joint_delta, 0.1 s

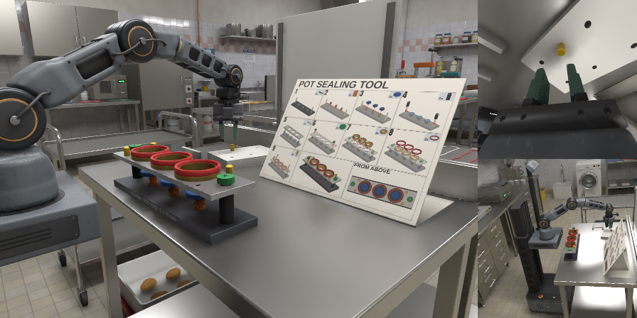R joints -9 55 55 0 71 -41, 655 96 89, -2 0 -100, 77 -64 -1, 32. Torso joints 519. Base. Camera 24 -754 273, 60 76 -24, 78 -62 -1

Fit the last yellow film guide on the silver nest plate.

R499544431500519501500 B500500500
